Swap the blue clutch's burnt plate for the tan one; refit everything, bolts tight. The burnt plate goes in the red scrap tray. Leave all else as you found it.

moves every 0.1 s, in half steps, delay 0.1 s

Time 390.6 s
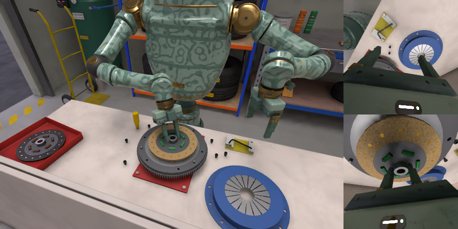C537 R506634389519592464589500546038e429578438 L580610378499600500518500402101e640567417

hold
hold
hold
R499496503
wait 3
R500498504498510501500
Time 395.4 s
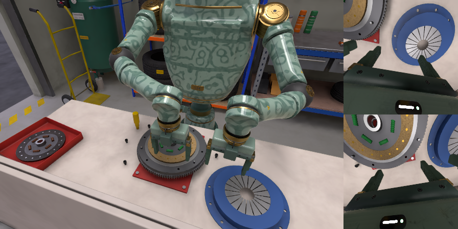C537 R509625359505600498594495466102e460564420 L548625345495600501594505467101e608583384

B500555500
B499554500
B499552500
B499547501
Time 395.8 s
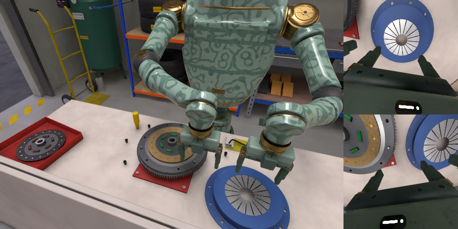C537 R531625351505600498594495466102e483564412 L570625337495600501594505467101e630583377

B499541501
B499535500
B500527500
B500518500
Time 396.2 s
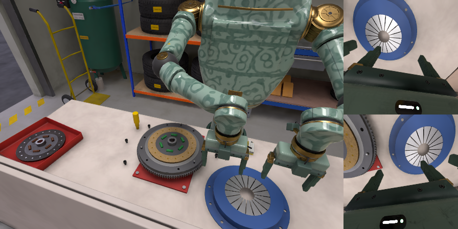C537 R547625346505600498594495467102e500564406 L587625332495600501594505467101e648583371

B500509500
hold
hold
hold
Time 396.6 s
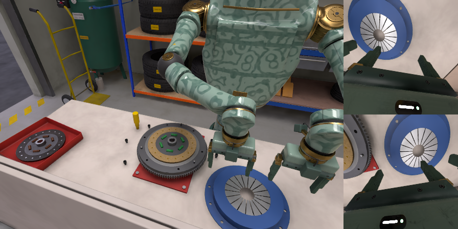C537 R550625345505600498594495467102e505564405 L590625331495600501594505467101e652583369

hold
R503518501 L497520503
R504540500 L491542509
R507566501 L484568514
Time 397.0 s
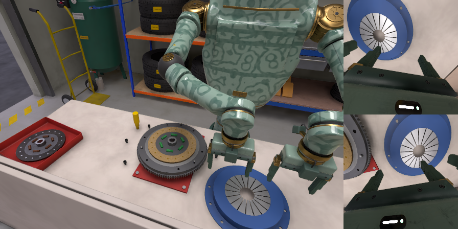C537 R551627345505600498594495467102e505565405 L589628332495600502594505467101e652583370

R509578500 L482580513
R508570503 L484572514
R505548502 L489550509
R503524501 L494526505
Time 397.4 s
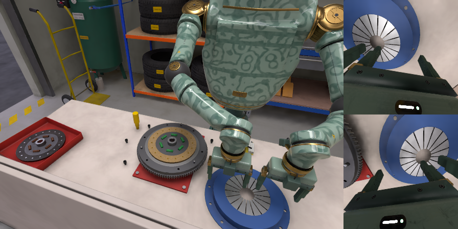C537 R552642345505600499594495466102e510572406 L586643334495600502594505467101e648590375

R501508502
hold
hold
hold
hold
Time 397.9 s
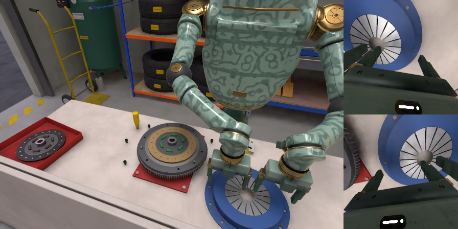C537 R552644345505600498594495466102e512574407 L585645335495600501594505467101e647591376

R506510499500504500500 L493514499500502500500
R511522500502506499500 L488526497503504501500
R510528502 L488530499
R504526500500502500500 L495528498500502500500
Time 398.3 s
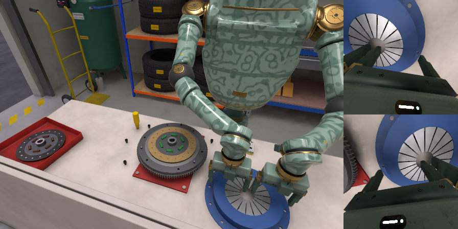C537 R554647345506600499593495464102e514575406 L584649334495600503594506465101e645591376

R503522501 L498526501
R500520500 L501522502
R499512494498504501500 L501514508502504499500
R496502486496508502500 L502504514504508498500
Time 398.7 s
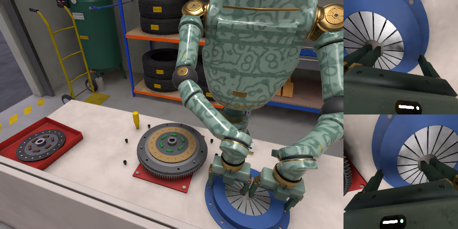C537 R554652345505600499593495463102e517577407 L583654334495600503593506464101e643592377

R496496486496510502500 L503500516504510498500
R497498488496508502500 L504500514502508499500
R497498488496506502500 L504500514502506499500
R493498485496508502470 L503500516504508498469
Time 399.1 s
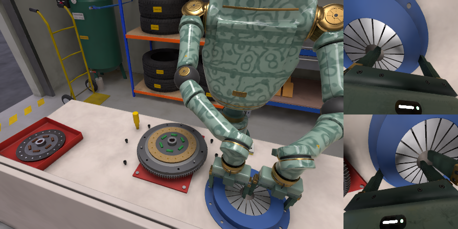C537 R554652343505600497591495459100e519577406 L583654336496600504592505460101e643593377

hold
hold
hold
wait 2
R493494485 L501498517506510499500
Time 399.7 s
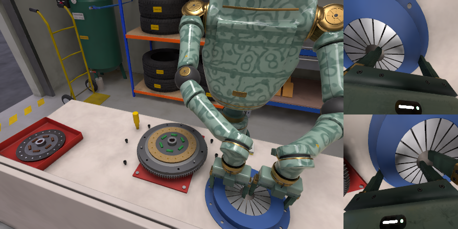C537 R554652343505600498591494459097e519576406 L583654336496600503592505461097e643593377

R495490485 L500496520
R495488485 L497494519
R495486485 L497490519
R495484485
R495482485 L497486519
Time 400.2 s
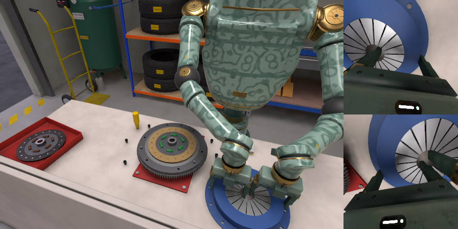C537 R554652343505600498592495460097e519577406 L583654336496600504592505462097e643593377

R495478485 L497484519
R495476485 L497482519
R493474485 L497480517
R494472487 L497478517
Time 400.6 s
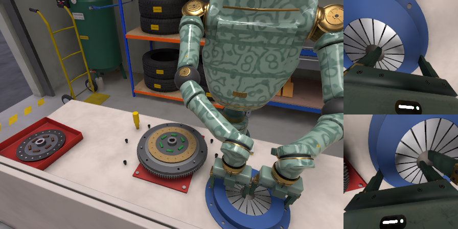C537 R554652343505600499592495461097e519576406 L583654336497600504593505463097e644593377

R493470485 L497476517
R495470485 L497476517
R495472485 L497478517
R496474486 L497480519
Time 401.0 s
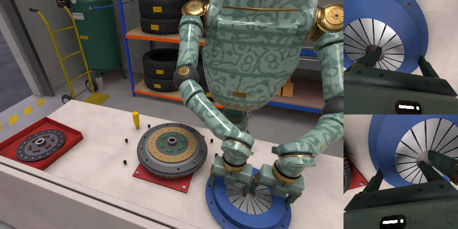C537 R554650343505600499592495461097e518576406 L583652336497600504593505463097e644592377

hold
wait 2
R493480485
R493478484 L496484520
R493476484 L496482520
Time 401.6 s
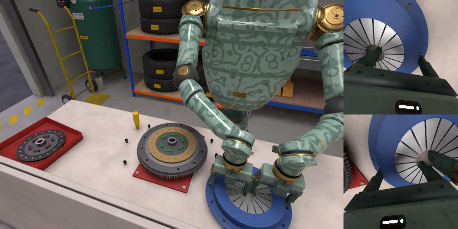C537 R554649343505600499592495461097e518575406 L583651336497600504593505463097e644592377

R493472485 L497478519
R493470485 L497476519
R493466485 L497472519
R493464484 L496470520
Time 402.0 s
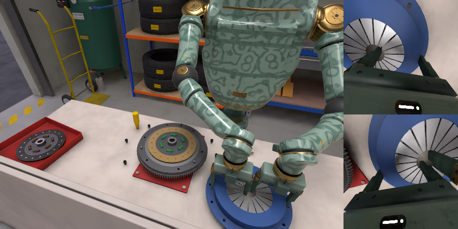C537 R554648343505600499592495461097e517575406 L584649336497600504593505463097e645592376

R493460484 L496468520
R493458484 L496466520
R495458485 L497464519
R495458485 L497464519
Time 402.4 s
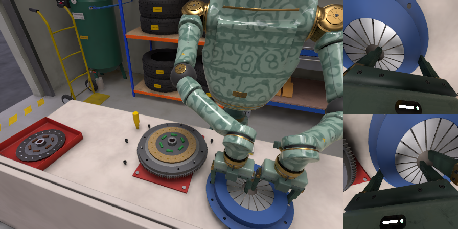C537 R554644343505600499592495462097e515573405 L583646336497600504593505463097e645591375

R493458485492514501500 L496464520
R493458484 L496464520
R493458484 L496464520
R493456484 L496464520
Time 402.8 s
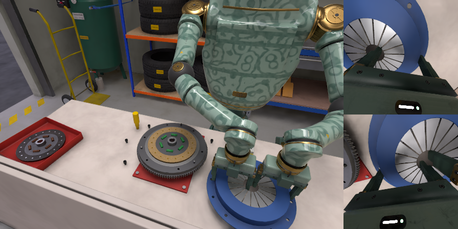C537 R554639343505600499592495462097e514572405 L584641336497600504593504463097e646589374

R493456485 L496464520
R493458485 L496464521
R493458485e488474492 L496464521
R493456484 L496464520e500494496
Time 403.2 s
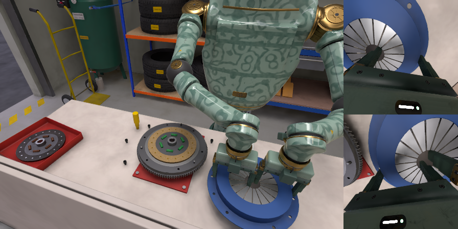C537 R554635343505600499592495462097e512570404 L584636336497600504593504463097e647587373

R493456484 L494464520
R492458486 L495466522
R490458487 L493464523503516503500
R487458490492516501500 L490466526
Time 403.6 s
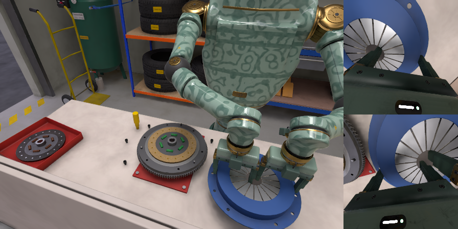C537 R554630343504600499592495462097e510567404 L584632336497600504593504464097e647586372

R483460492 L486468528
R480464496 L482472532
R479468496 L480476533
R482472495 L485480531
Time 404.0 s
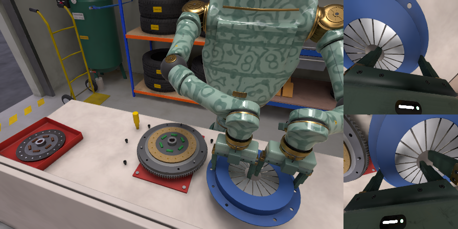C537 R552626344504600498592496462097e507565404 L582628338497600503593504463097e647585370

hold
hold
hold
R483476492 L486484528
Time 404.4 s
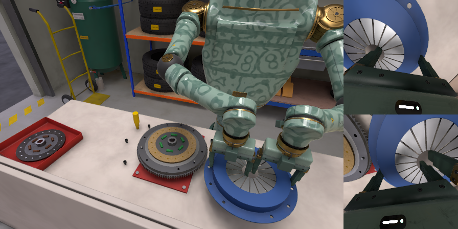C537 R551626346504600499592496462097e505565405 L580627339497600503593504463097e646584370

R474474501 L477482537
R469474505 L470482542
R469476505 L470484542
R471478504 L472486541
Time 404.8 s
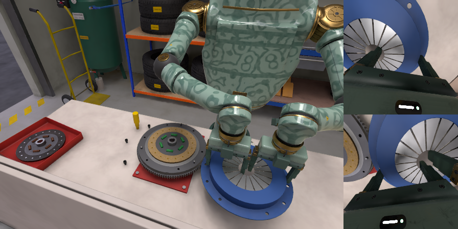C537 R548625348504600498592496462097e500565407 L577626341497600503593504463097e644584370

R472478506 L472486541
R472478506 L472486541
R472478506 L472486541e477502503
R472478506 L472486541
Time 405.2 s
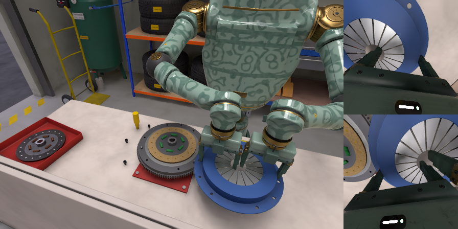C537 R543625352504600498592496461097e494565410 L572626345497600503593504463097e641584370

R472478506 L472486541
R472478506 L472486541
R472478506 L472486541
R472478506 L472486541
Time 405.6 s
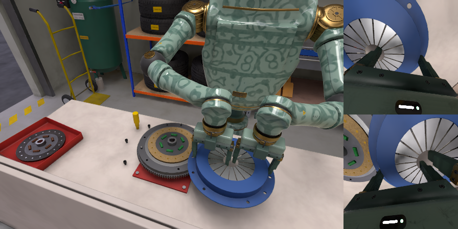C537 R538625356504600498592496461097e489565413 L567626349497600503593504463097e636585371

R472478506 L472486541
R472478506 L472486541
R472478506 L472486541
R474478505 L474486540
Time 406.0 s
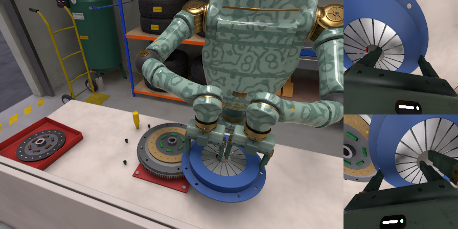C537 R532625360504600498592496461097e483565417 L562626353496600503593504463097e632585372

R476478504 L476486539
R478478501 L479486536
R480478500 L480486533
R483478497 L483484532
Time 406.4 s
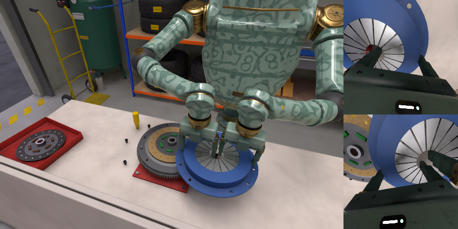C537 R528625364504600498592496461097e479565421 L557626357496600503593505463097e629585372

R489478494491512500500 L489484529
R491478491 L492484526
R492478488 L493486523e491502504
hold
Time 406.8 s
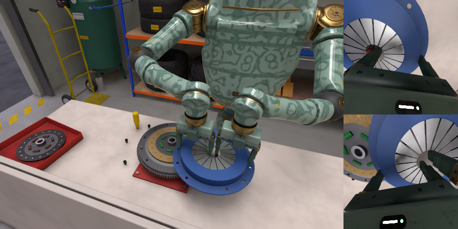C537 R526625366504600498592496461097e477565423 L555626359497600503593504462097e627584373

hold
L496484521
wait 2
R496476486
R495476489 L495484522
R491476491 L492486526
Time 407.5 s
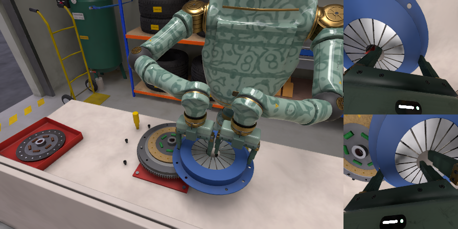C537 R525625366504600498592496461097e477565423 L555626359497600503593504462097e626585373

R489478494 L489486529
R485478496 L485486531
R482478499 L482484532
R478476501 L479484536
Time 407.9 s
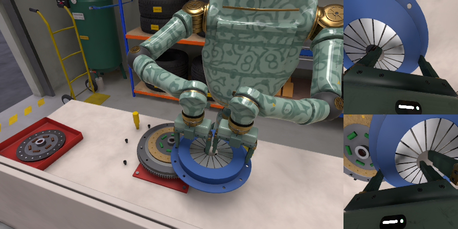C537 R523625367504600498592496461097e475565425 L553626361497600503593504462097e625585374

R476476504 L476484539503512503500
R474478505 L474486540
R473478508 L472486541
R473478508 L472486541
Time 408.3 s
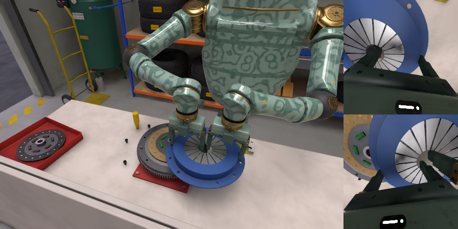C537 R519625371504600498592496461097e472564429 L548626365496600502593504462097e622585375

R475476507 L474484540
R475478507 L474484540
R475478507 L474484540
R473478508 L472486541
